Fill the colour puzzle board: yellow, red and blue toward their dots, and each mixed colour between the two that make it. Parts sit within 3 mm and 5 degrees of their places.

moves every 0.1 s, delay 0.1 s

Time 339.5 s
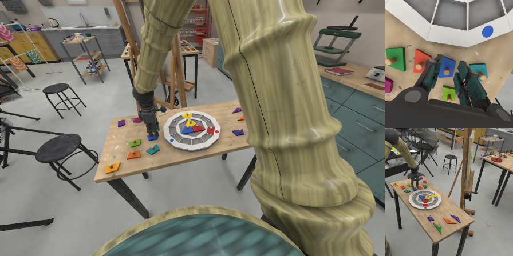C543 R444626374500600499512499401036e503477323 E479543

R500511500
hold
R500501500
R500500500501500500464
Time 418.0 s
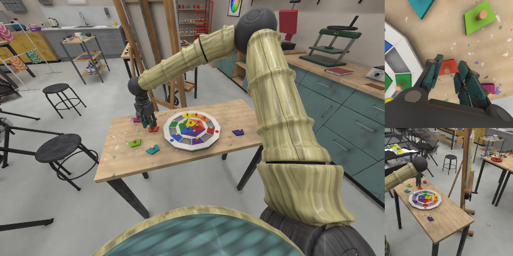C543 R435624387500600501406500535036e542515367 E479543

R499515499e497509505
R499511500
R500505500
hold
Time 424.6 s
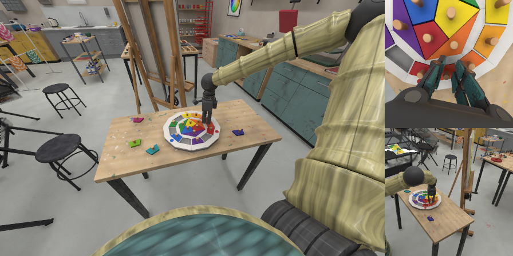C543 R517624399501600499522501598024e603505344 E479543

R463486504500498500500e472492509
R455487505500497500500e464493513
R447492506500497500500e456495517
R441497507500497500500e450498519
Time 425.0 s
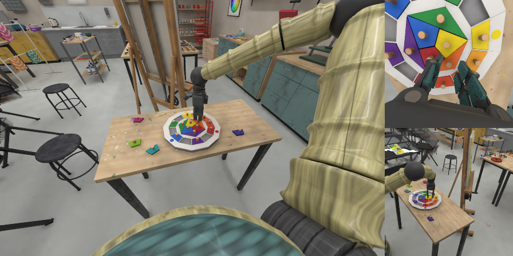C543 R502618401501600499519501598036e591501348 E479543

R439500507500497500500e448501518
R438500506501497501500e449504516
R438500506501497501500e449506515
R438500507500497501500e448508514
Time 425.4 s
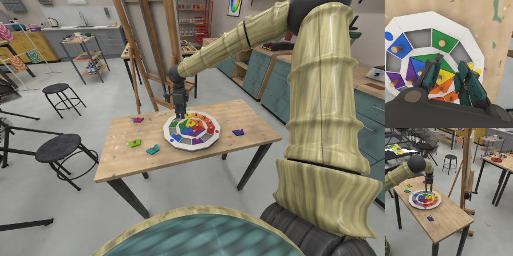C543 R476617404502600499515500599036e568501356 E479543

R438500508500497501500e449510512
R439501507501497501500e449512510
R439500507501497501500e449513508
R438500507501497501500e449515506
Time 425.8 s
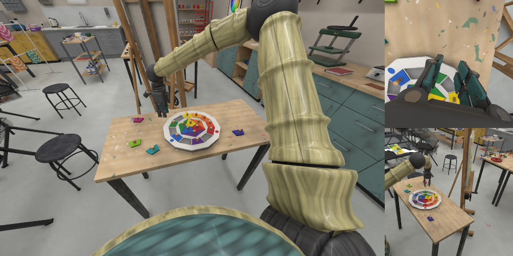C543 R448617407502600499510501599036e544506361 E479543

R439503507501497501500
R440507507501497501500
R445509507501497501500
R452510506501497501500e459524502
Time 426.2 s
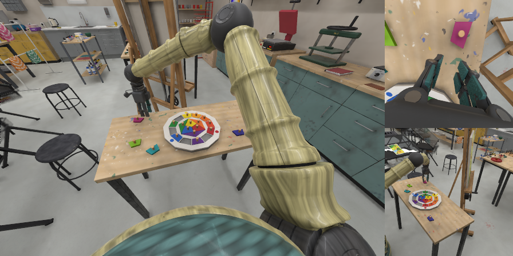C543 R421619410501600499505501600036e520514363 E479543

R462510505
R473509504501499501500
R483507503
R491504502
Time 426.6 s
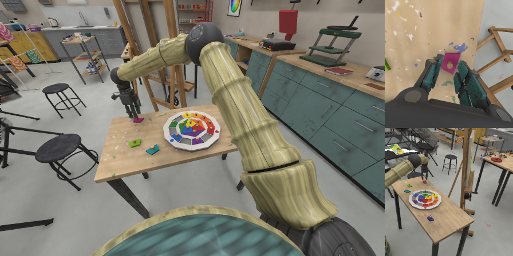C543 R404623412501600499502500600036e504523363 E479543

hold
hold
hold
R500500500
